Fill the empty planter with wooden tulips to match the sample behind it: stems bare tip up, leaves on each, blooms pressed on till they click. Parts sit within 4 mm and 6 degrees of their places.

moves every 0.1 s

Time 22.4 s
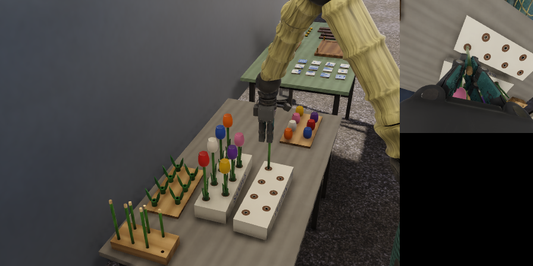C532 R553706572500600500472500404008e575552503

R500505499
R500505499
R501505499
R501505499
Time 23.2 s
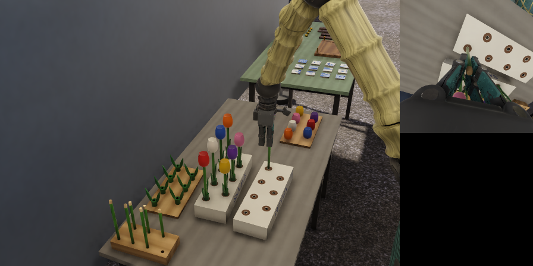C532 R553710572500600500472500404008e574554506

hold
R500499500500500500516
hold
hold
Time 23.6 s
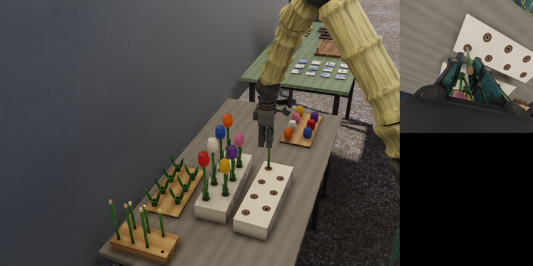C532 R553710572500600500472500404025e574554506

hold
hold
hold
R500492499
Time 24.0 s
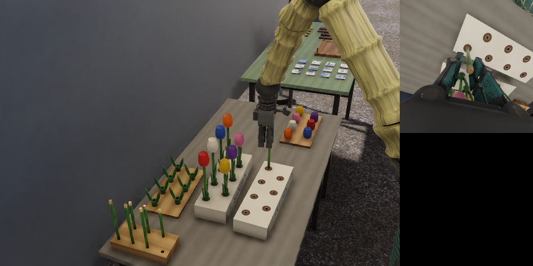C532 R553710572500600500472500404024e574554506

R500483499
R500472499
R500466498
R497463497e504486472
